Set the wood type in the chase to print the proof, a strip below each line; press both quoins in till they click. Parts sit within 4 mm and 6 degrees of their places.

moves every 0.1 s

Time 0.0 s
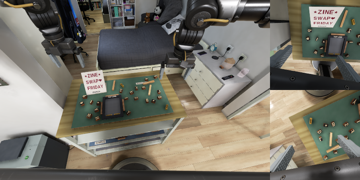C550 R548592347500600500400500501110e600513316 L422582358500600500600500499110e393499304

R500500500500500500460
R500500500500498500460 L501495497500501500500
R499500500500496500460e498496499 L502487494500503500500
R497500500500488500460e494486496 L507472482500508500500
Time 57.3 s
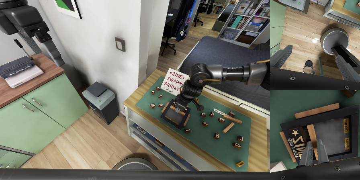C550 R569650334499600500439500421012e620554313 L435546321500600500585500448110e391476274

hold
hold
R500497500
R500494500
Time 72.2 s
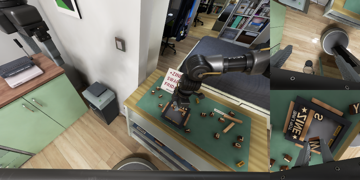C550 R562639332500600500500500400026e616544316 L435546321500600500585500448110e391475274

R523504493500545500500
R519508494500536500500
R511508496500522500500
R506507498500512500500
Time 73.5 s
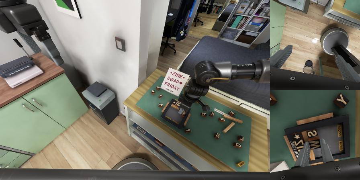C550 R571645330499600500439500420026e623549311 L435545321500600500585500448110e391475274

R501512500
R501510500
R502506500
R503503500
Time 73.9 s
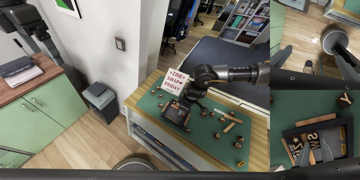C550 R572648330500600500440500420026e623552312 L435545321500600500585500448110e391475274

hold
hold
hold
R501500499500500499510
R501500499500500499505
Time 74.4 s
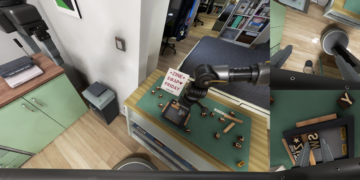C550 R572648330500600500439500420027e624552311 L435545321500600500585500448110e391475274

hold
hold
hold
hold
R500497501
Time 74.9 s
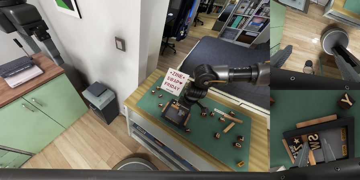C550 R573648329500600500439500420031e623552311 L435545321500600500585500448110e391475274

R500493500
R506487500500497500500
R515482500500492500500
R529479499500486500507e523481481
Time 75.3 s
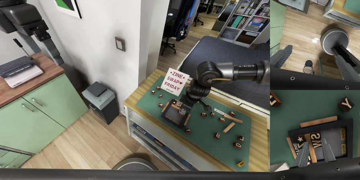C550 R574645330500600500441500419031e626549309 L435545321500600500585500448110e391475274

R545480499500478500500e531483471
R558486499500472500500e538488462
R566494499499468500500e539493458
R570498499499466500500e534497458
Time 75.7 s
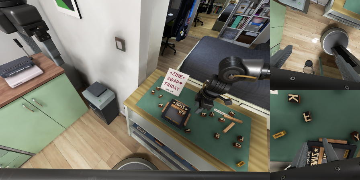C550 R596639330500600500474500403038e639544296 L435546321500600500585500448110e391475274

R571500499500465500500e531498458
R570500498500464500500e525500462
R569499499501465500500e520498466
R570502498500465500500
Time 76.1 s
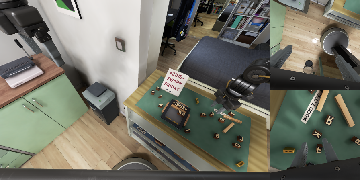C550 R623639329499600500522500402038e650544281 L435546321500600500585500448110e391476274

R569504499500465500500
R561508500500469499500
R552512500501474499500
R536514500501481499500
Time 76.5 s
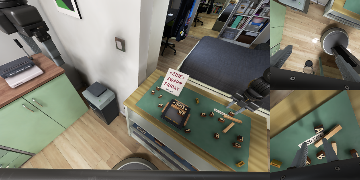C550 R646641329499600499556500417038e653545275 L435546321500600500585500448110e391475274

R520512500501489499500
R508508500500495499500
hold
R500501500
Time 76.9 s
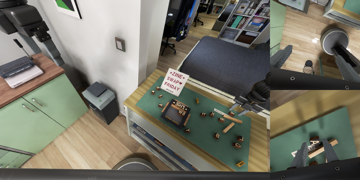C550 R654645329500600499567500426038e653547275 L435546321500600500585500448110e391475274

hold
hold
R499503500
R499506500
R499509500
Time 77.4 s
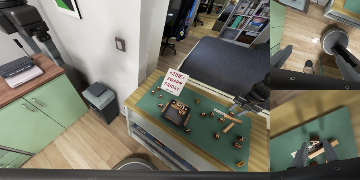C550 R653646329500600500567500426038e653547275 L435546321500600500585500448110e391475274

R500511501
R500509500
R500506500
hold
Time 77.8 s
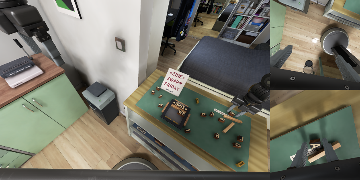C550 R653650329500600500567500426038e652549276 L435546321500600500585500448110e391475274

hold
hold
R500500500500500500476
hold
hold
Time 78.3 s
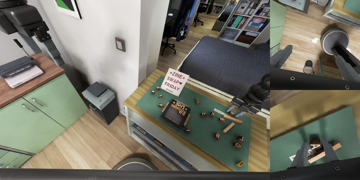C550 R653650329500600500567500426037e652549277 L435546321500600500585500448110e391475274

hold
hold
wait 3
R500494500
R499488500500499500500
